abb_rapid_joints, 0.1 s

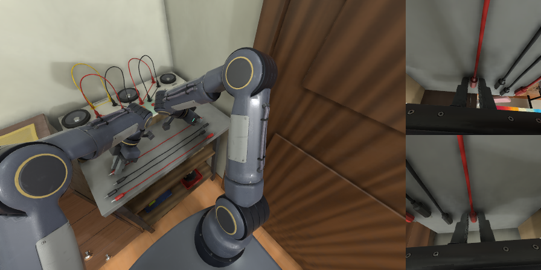R joints 6 28 12 103 -70 76 -53, 463 -359 16, 3 -64 -77, 100 5 0, 17. L joints -41 55 -2 76 -39 95 -33, 444 26 16, -3 64 -77, -100 -5 0, 17. Torso joints 298. Base. Camera 33 -49 546, 50 -39 -77, -62 -79 0
T_ROB_R: MoveAbsJ [6.3,27.9,12.2,102.6,-69.6,76.0,-53.0], vmax, fine, tool0;
T_ROB_R: g_MoveTo 16.8;
T_ROB_L: MoveAbsJ [-41.4,55.4,-1.5,76.1,-38.9,95.4,-32.8], vmax, fine, tool0;
T_ROB_L: g_MoveTo 16.9;
Set_torso [297.6];
Set_base [0.0,0.0,0.0];

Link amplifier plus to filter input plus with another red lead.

T_ROB_R: MoveAbsJ [6.4,28.0,12.2,102.6,-69.7,76.0,-52.9], vmax, fine, tool0;
T_ROB_R: g_MoveTo 0.0;
T_ROB_L: g_MoveTo 0.0;
Set_base [0.1,-0.1,0.0];
